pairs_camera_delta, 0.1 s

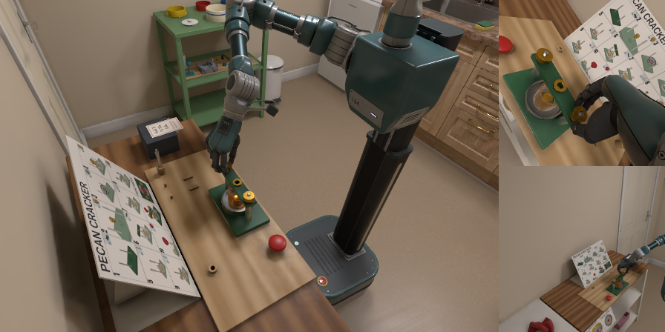R -63 -3 879, -3 72 70, -50 59 -63, 23, tips 14 28 124, 24 65 125, 6 66 126, -10 40 63, -21 39 57. Base. Camera 746, 2 -71 -70

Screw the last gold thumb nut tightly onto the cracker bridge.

position x=+0 y=+1 z=+0 rotation rx=-1.0 ry=+17.2 rz=+16.6 grip=-15 thumb thumb_x=+2 thumb_y=+7 thumb_z=-2 index index_x=-1 index_y=-5 index_z=-2 middle middle_x=+0 middle_y=-5 middle_z=-2 ring ring_x=+0 ring_y=+0 ring_z=-3 little little_x=+1 little_y=+0 little_z=-2 | base forward=+0 left=+0 turn_left=+0.0
